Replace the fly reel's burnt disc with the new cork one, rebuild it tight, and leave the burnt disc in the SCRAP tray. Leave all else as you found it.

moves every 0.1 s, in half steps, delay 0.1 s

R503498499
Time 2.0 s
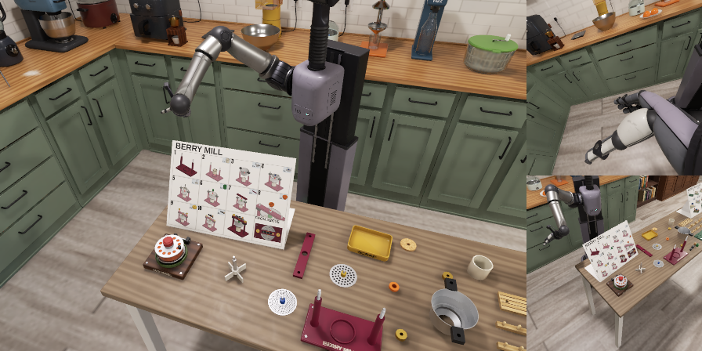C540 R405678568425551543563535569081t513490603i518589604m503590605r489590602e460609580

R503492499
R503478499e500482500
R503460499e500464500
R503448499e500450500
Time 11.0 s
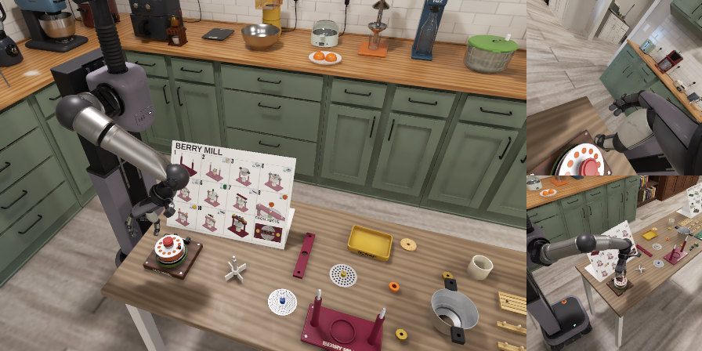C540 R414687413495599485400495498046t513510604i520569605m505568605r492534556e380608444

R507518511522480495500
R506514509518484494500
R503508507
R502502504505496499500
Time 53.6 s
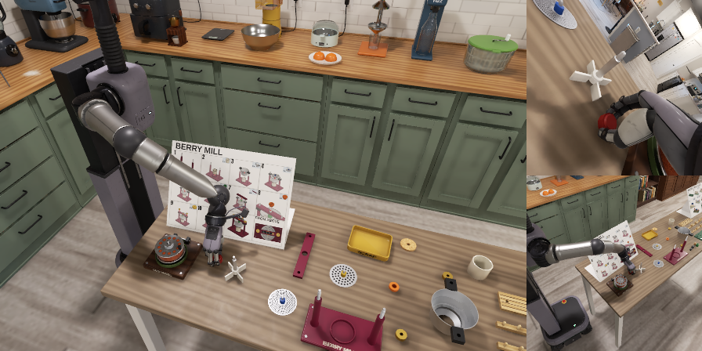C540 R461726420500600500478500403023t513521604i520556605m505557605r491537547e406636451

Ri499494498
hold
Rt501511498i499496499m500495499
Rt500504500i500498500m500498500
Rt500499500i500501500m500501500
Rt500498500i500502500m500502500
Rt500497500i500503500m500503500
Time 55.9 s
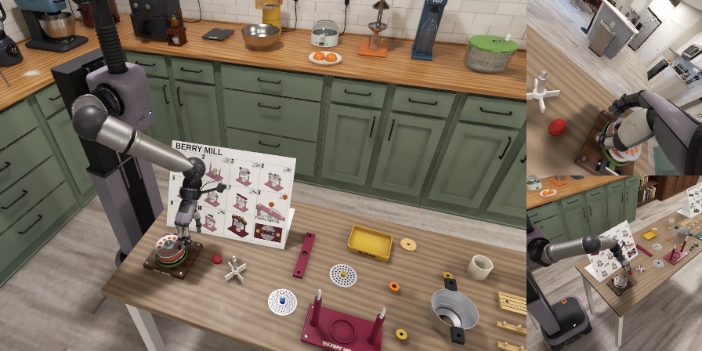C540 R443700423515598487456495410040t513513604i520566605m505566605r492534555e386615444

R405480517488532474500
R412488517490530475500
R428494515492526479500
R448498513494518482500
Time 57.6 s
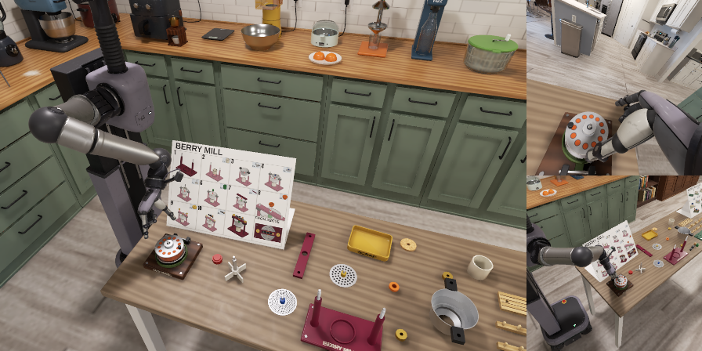C540 R419695426533590470432501427060t513490603i513589604m505536565r492534555e365613438

hold
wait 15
R505516496497502501500t500507502i500493502
R511534490t500517502i500483502
R518550485t500517501
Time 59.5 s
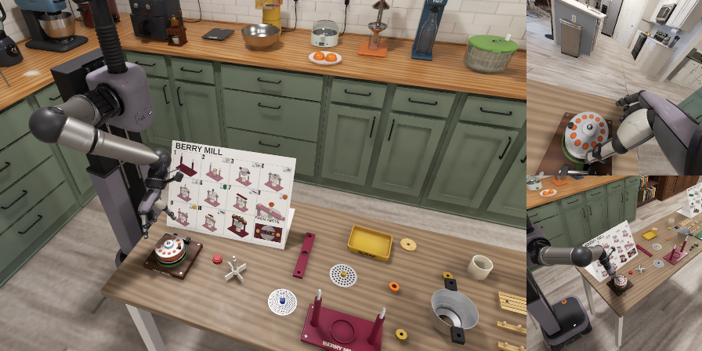C540 R420696426533590470432500427060t512490603i513588604m505537562r492534555e365613438

R520554482i500488500
R519550484500500500500t500510499i500491499
R514540488t500504500i500499500
R509524494t500512499i500490499m500500499r500500499
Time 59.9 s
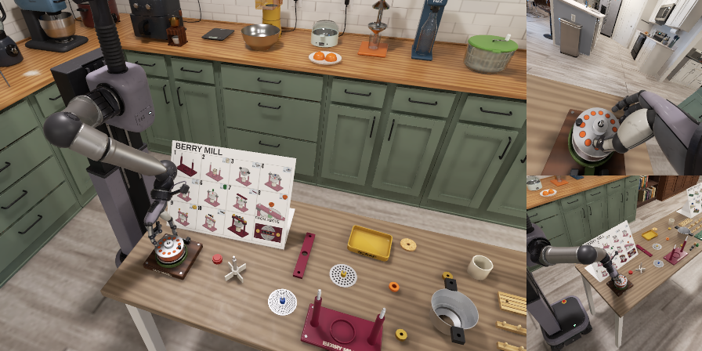C540 R423706423532590469431499427031t512509604i513569605m505537562r492534555e374618438

Rt500501500i500498500m500500501r500500501
Rt500508499i500490499m500500499r500500499
Rt500500501i499500500m500500501r500500501
Rt501507499i501493499m500500499r500500499
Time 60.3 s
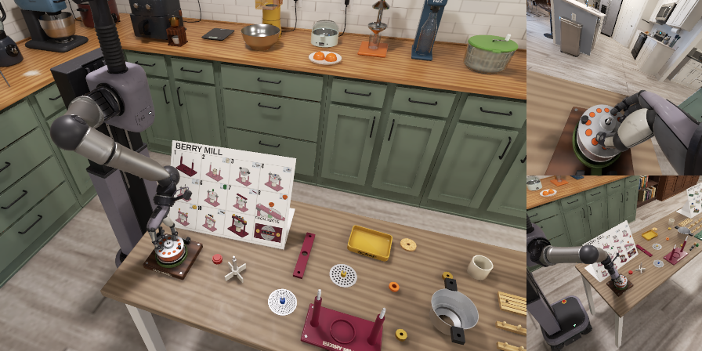C540 R424709422532590469431500427024t512514604i513564605m505537562r492534555e375619438

Rt500501501i500498501m500500501r500500501
Rt500509500i500491500
Rt500502500i500498500m500500501
Ri500497500
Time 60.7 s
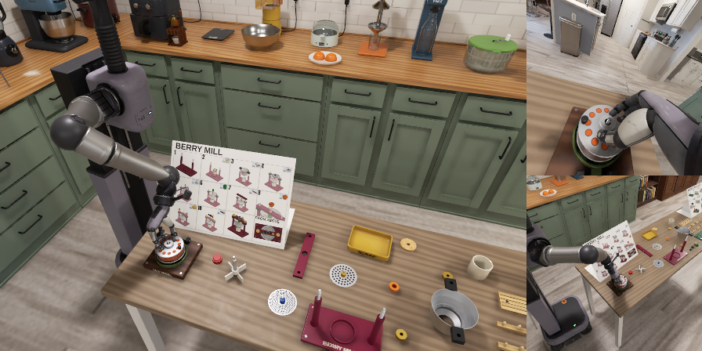C540 R424709422532590469431500427014t513520604i513557605m505537562r492534556e375619438

Rt500502499i500497499
Rt501509498i501491498m500500498r500500498
Rt501514497i502486496m500500497
Rt501516496i502485495r500500497
R501496503t501515496m500500497
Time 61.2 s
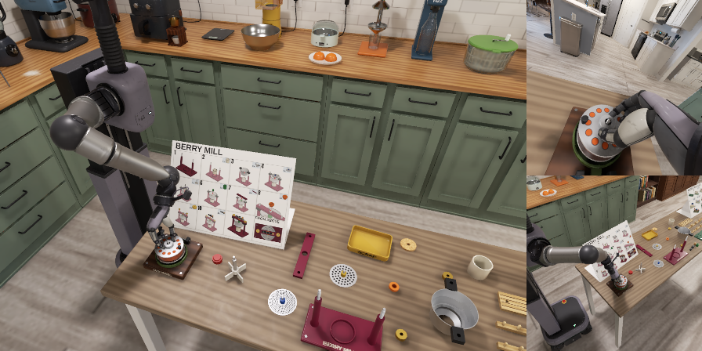C540 R424709422532590469431500427012t513522604i513555605m505537560r492534554e375619438

R501482503i502486496m500500497r500500498
R501466503r500500498
R499454502m500500497r500500498
R499448502
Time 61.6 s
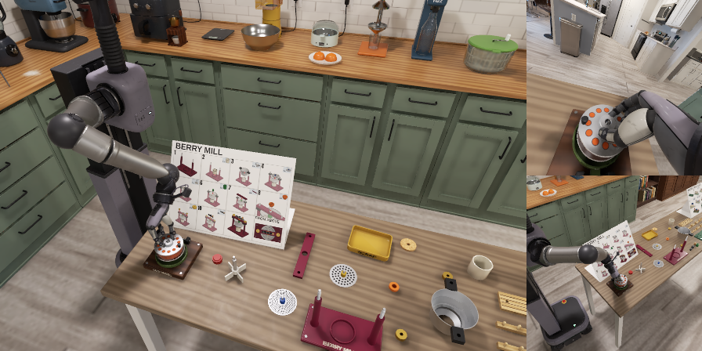C540 R424705422532589469431500427011t512522604i514555605m505537557r492534552e374617438

R499448502m500500497r500500498
R501446503
R501444503e473486502
R501442503m500501498r500501498
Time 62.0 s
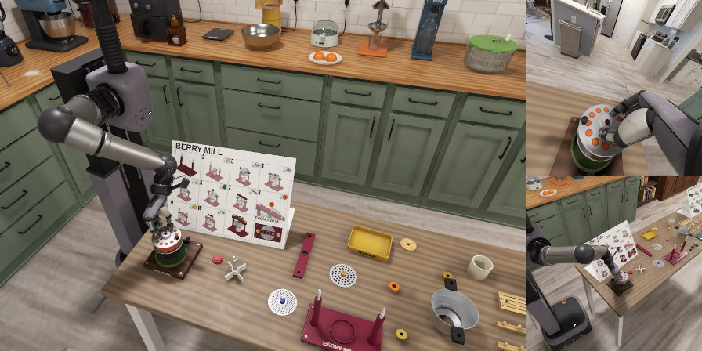C540 R424695422532590469431500427011t512522604i514555605m505537554r492534549e368612439

R501446503
R501452503
R501468503
Rt502514496r500501499
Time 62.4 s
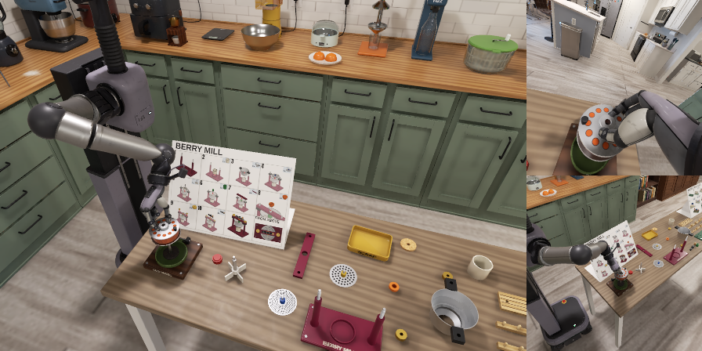C540 R424686422532590469431500427012t512522604i514555605m505538553r492535548e364610440

hold
hold
R517498484
R535498465
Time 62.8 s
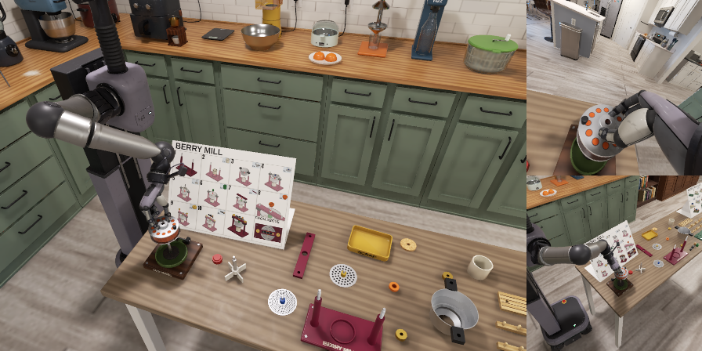C540 R425686421532590469431500427012t512522604i514555605m505538553r492536547e364610440

R560502440
R574510425
R581528416
R582544414
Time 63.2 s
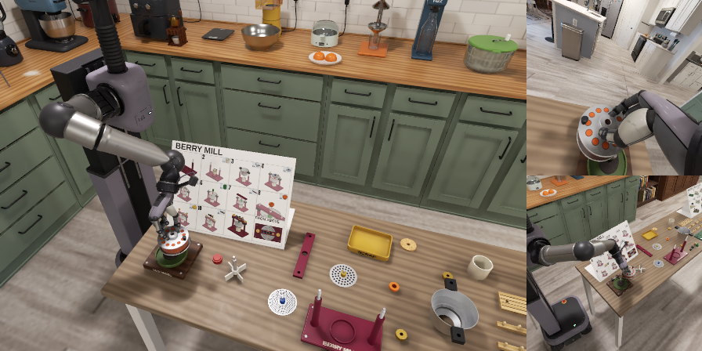C540 R436688408532590469431499428012t513522604i514555605m505538553r492536547e374612441

R578564418
R571576426
R558588439
R544590454
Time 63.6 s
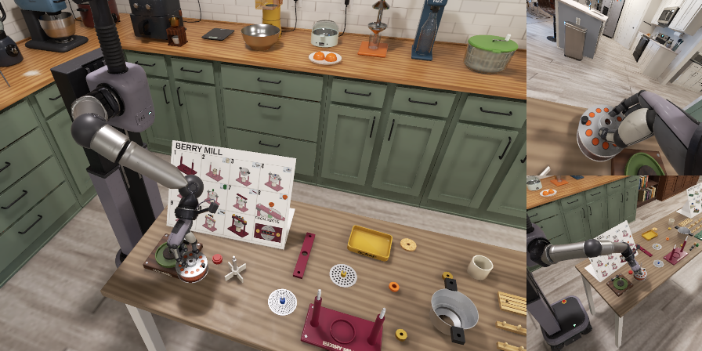C540 R449702394531590469431499428012t513522604i514555605m505538553r492536547e390623443

R526586473t503514496r500501500
R512574488
R504554498
R499536502
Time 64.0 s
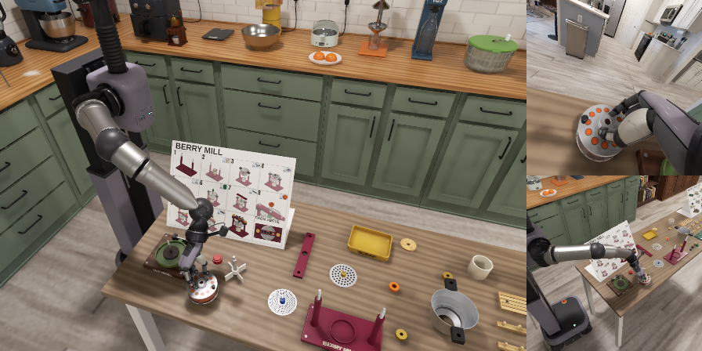C540 R453715390532590469431499427012t514522604i514555605m505538553r492536547e396633445

hold
R498506503
hold
hold
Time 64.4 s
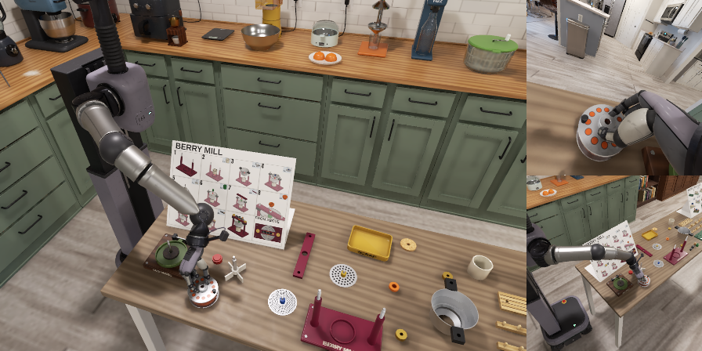C540 R453718390532590469431500427012t514522604i514555605m505538553r492537547e398637445

R499498502
Rt501511497i501489497
Rt500504499i500496499
Rt500499500i500501500
Rt500498500i500502500
Rt500497500i500503500
Rt500496500i500504500
Rt500495500i500506500m500499504r500498504
Rt499496500m500500505r500498505
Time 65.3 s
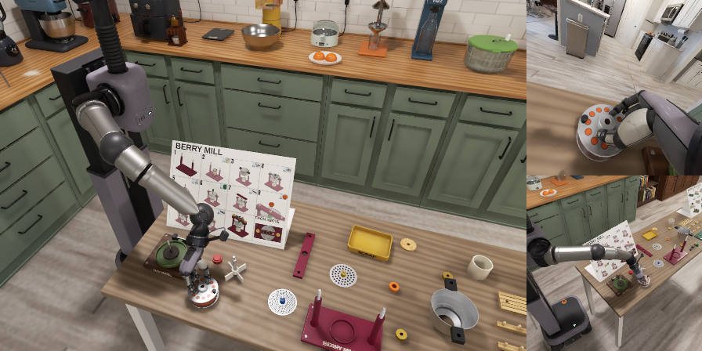C540 R453718390532590469431500427018t514518604i513560605m505538553r492537547e398637445

Ri499503500m500500505r500498506
Rm500500505r500499505
R498494503i499501500m500500504
R492476509m500499504
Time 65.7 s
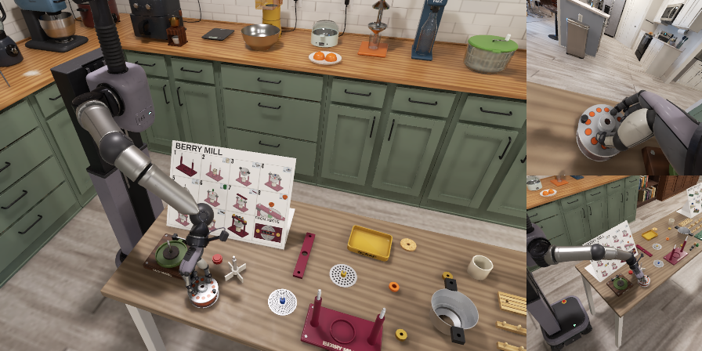C540 R453718390532590469431500427023t513515604i513563605m505537560r492534554e398637445

R483454520r500500501
R467432536
R449424553
R431430571502500501500
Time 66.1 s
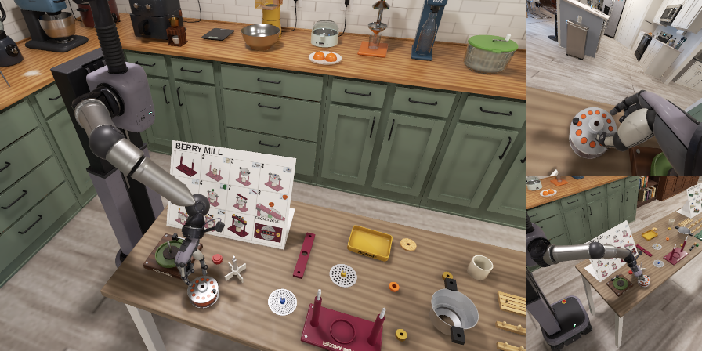C540 R448708396532589469431499427023t513515604i512564605m505536562r492534555e391626442

R420446585
R412466594502502504500e423454484
R410486598e431472486
R415504593
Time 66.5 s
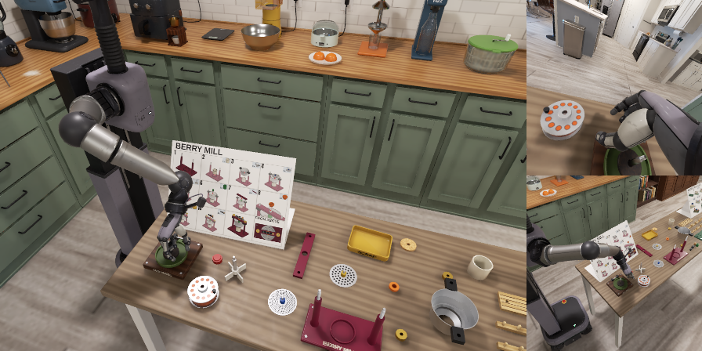C540 R435701409532590470431500427023t513515604i512564605m505536562r492534555e380618440

R420516585502500504500
R434520570
R451518554
R471512532
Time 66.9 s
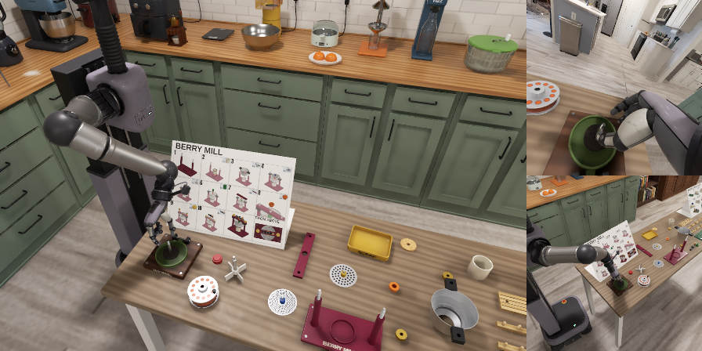C540 R421704424530591471431499427023t513515604i512564605m505536562r492534555e372616438

R489504514
hold
hold
hold
R505516499t500491500i500509500
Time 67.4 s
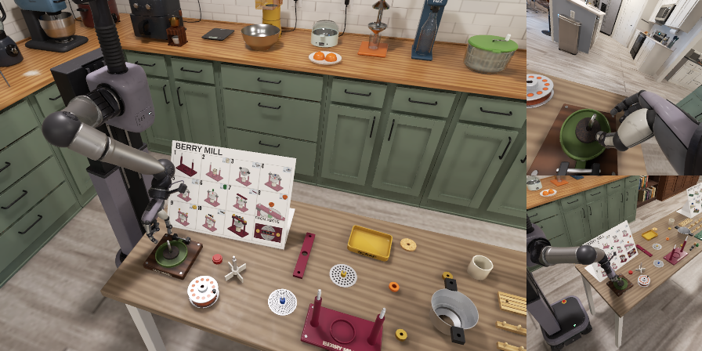C540 R419705426530591471431499427023t513515604i512564605m505536562r492534555e371616438

R511534493t500489500i500511500
R517552487501500498500i500509500
R521556485t500495500
R520552486
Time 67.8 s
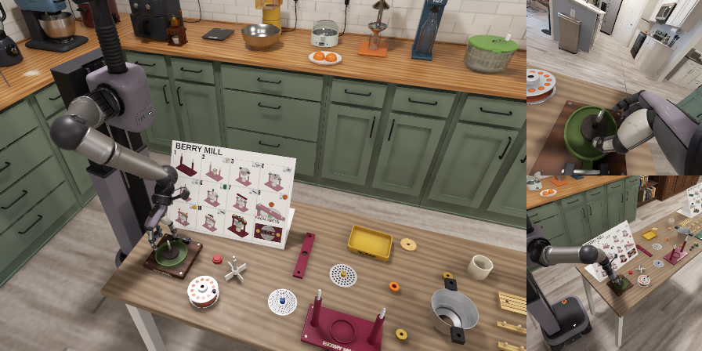C540 R422713424530591471431500428038t513505604i512574605m505536562r492534555e377620438

R515542490
R509524494
hold
hold
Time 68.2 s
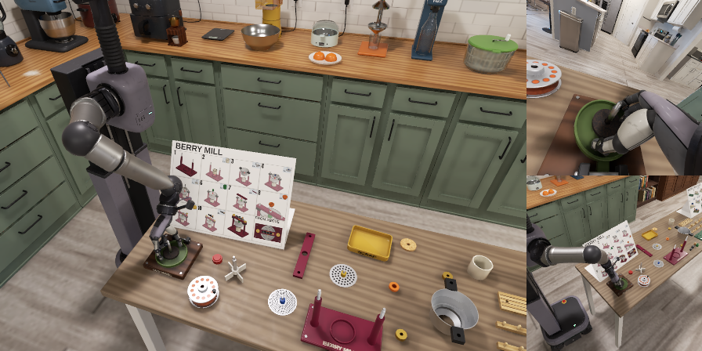C540 R424719422531591471431500427039t513504604i512574605m505536562r492534555e381624439

hold
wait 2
Rt500510500i500492500
Rt500513500i500488500
Rt500503500i500495500
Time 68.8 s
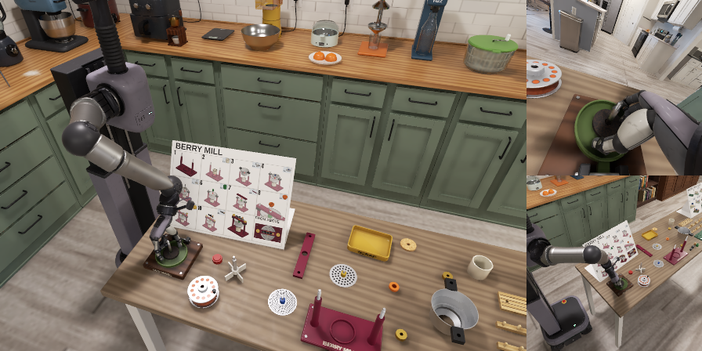C540 R424719422531591471431500427033t513508604i512571605m505536562r492534555e381624439

Rt500505500i500496500
Rt500510499i501492499m500500498r500500498
Rt501516498i502487498m500500497
R499488502t501514498r500500497
R499470502t501516498i501485498m500500497
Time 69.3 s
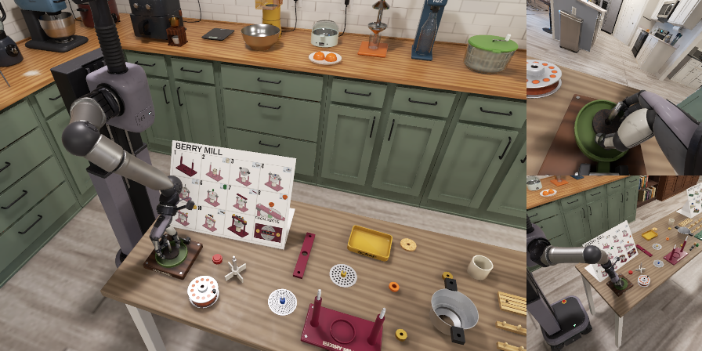C540 R424719422531591471431500427027t512512604i513567605m505536561r492534554e381624439

R499452502m500500497r500500498
R499444502r500500498
R501440503m500500497r500500498
R501440503e466476498
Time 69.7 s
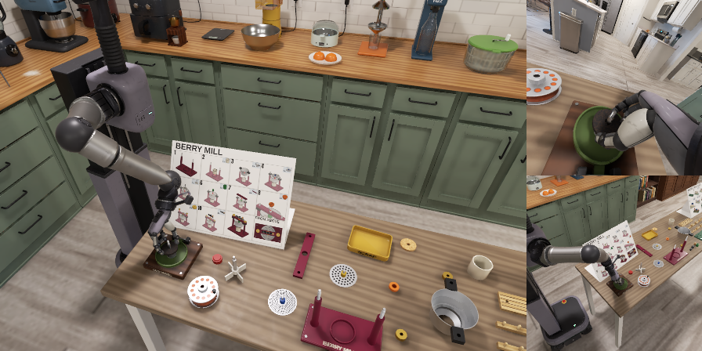C540 R424711422531591471431500427026t513513605i512566605m505536557r492534551e376618439

R499432502m500500498r500500498
R496422500500502500500m500500498r500501498
R486406496502508501500
R473392491501514503500
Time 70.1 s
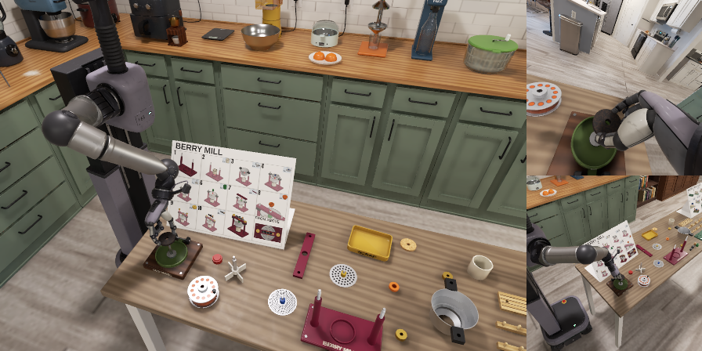C540 R424698422531591471431500428026t513513605i512567605m505536554r492534549e368613439

R462382486501520503500m500501499r500501499
R457380483501524503500
R455378482502524501500
R456378480502526501500
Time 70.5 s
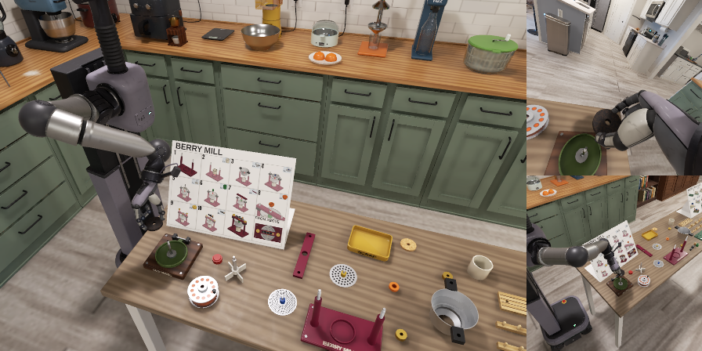C540 R417677419526591469423500437026t513513605i512567605m505537553r492536548e355608441

R458382481501524503500e446488512
R459388482501524503500
R466404486499520502500
R474422489499516502500
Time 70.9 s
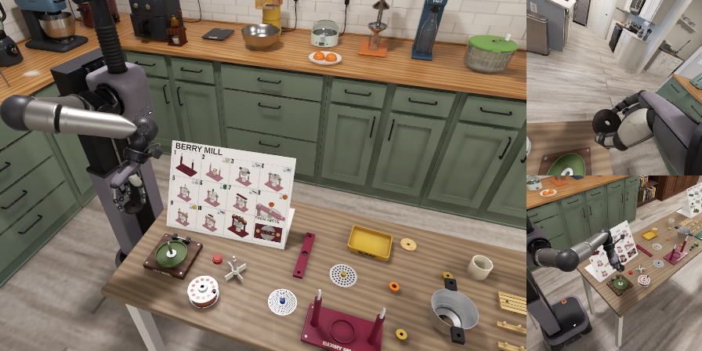C540 R409657415521592466414501448026t513513605i512567605m505537553r492536548e346605443

R483448494499512502500
R490472497
hold
hold
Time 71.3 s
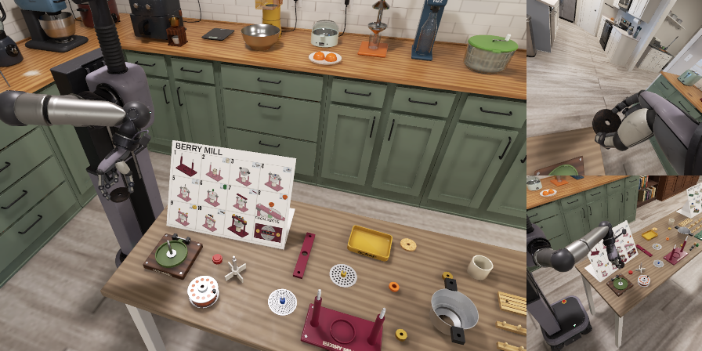C540 R405648414518592465411500454026t513513605i512567605m505537553r492536548e345604444

hold
hold
B500503500
B500512500
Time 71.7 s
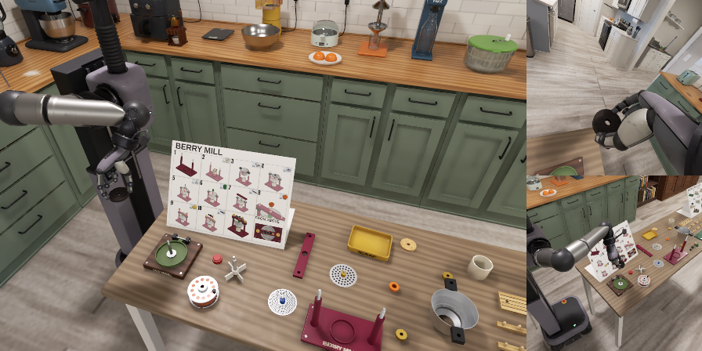C540 R405648414518592465411500454026t513513605i512567605m505537553r492536548e345604444

B501526500
B501539499
B501549499
B502557499
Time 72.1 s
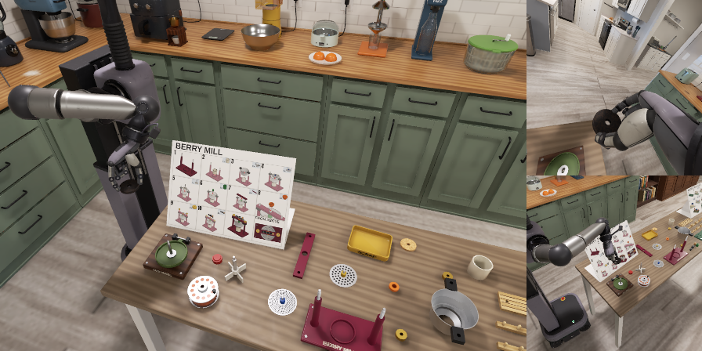C540 R411648424518592465411500454026t513513605i512567605m505537553r492536548e350604453

B502562499
B502563499
B502560500
B502556499
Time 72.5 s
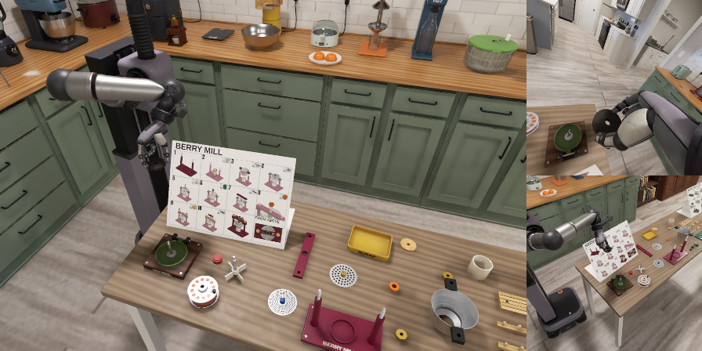C540 R425648451518592465411500455026t513513605i512567605m505537553r492536548e365604481

B501548499
B501538499
B501525500
B500512500
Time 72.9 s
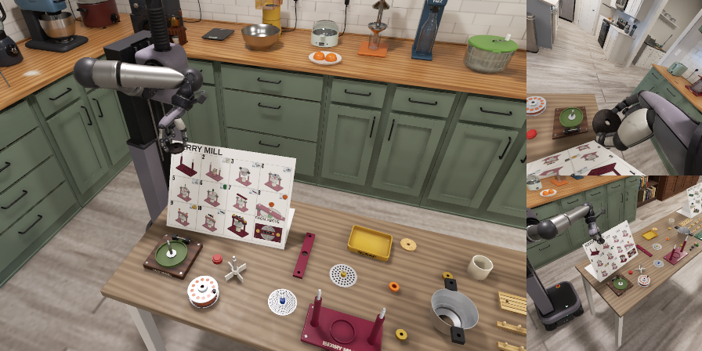C540 R434648466518592464411500455026t513513605i512567605m505537553r492536548e373604496

B502503500
B507502500
B513504499
B519508499
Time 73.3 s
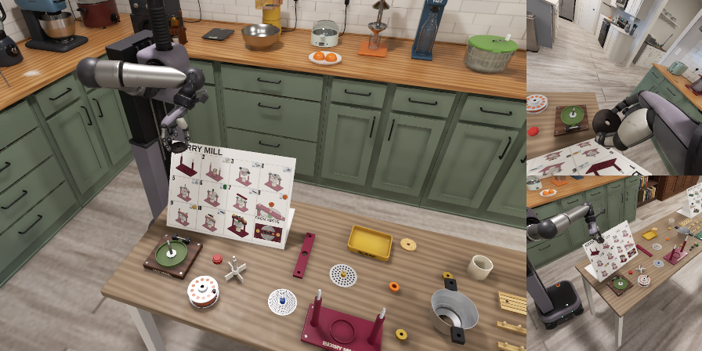C540 R434648465518592465411500455026t513513605i512567605m505537553r492536548e374604496

B526510499
B532513499
B537515499
B541516498
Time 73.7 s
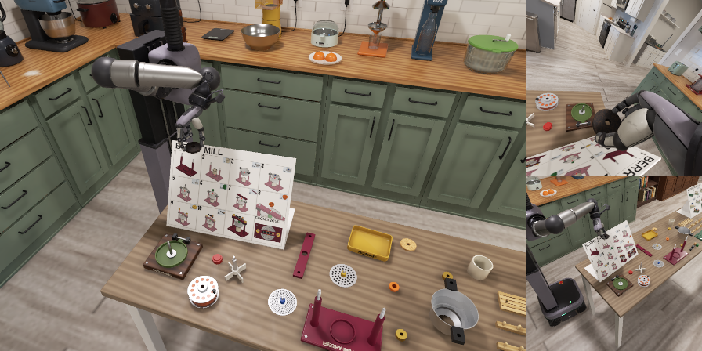C540 R450648464518592465411500455026t513513605i512567605m505537553r492536548e390604495

Rt500515497r500501499 B546518498
B551520498
B555522498
B558523498
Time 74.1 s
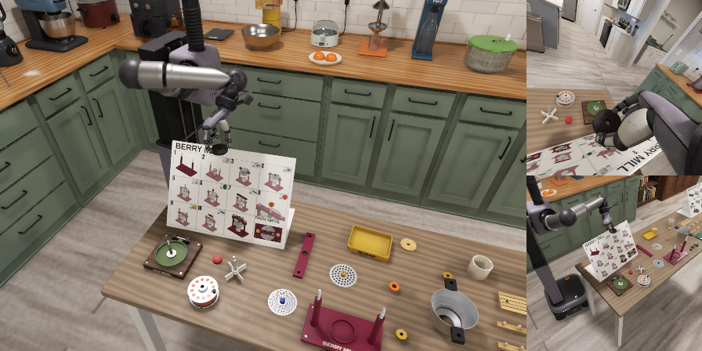C540 R472648461518592464410500456026t512513604i512567605m505537553r492537547e412604492

B561524497
B564525497
B566526497
B567526498
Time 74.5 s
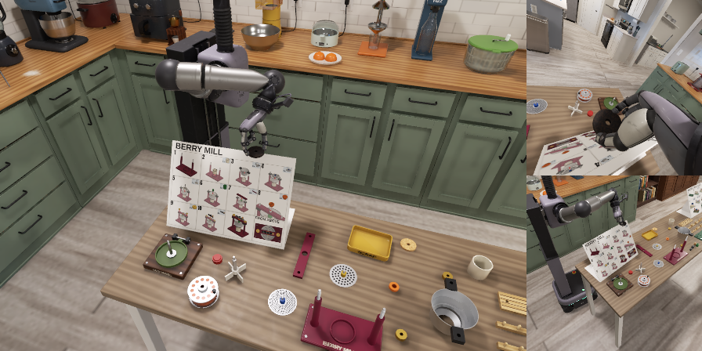C540 R496648457517592464410500456026t512513604i512567605m505537553r492537547e432604490

B568526498
B569527497
B569527497
B568527497
